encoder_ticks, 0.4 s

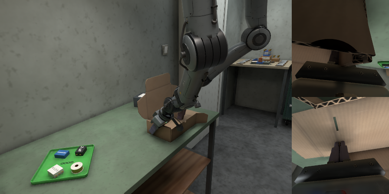R joints -10 14 -31 72 2 -45 34, 316 -182 19, 25 -1 -97, 2 100 0, 6. L joints -10 -5 -39 56 30 -16 17, 333 41 28, 60 -1 -80, 1 100 -1, 14. Torso joints 774. Base. Camera -206 640 483, 66 -68 -32, -73 -68 -6
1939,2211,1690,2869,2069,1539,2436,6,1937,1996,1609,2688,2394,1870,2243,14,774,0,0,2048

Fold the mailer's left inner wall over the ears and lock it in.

1936,2214,1687,2876,2073,1538,2434,0,1950,1991,1614,2632,2376,1927,2272,12,772,0,0,2048
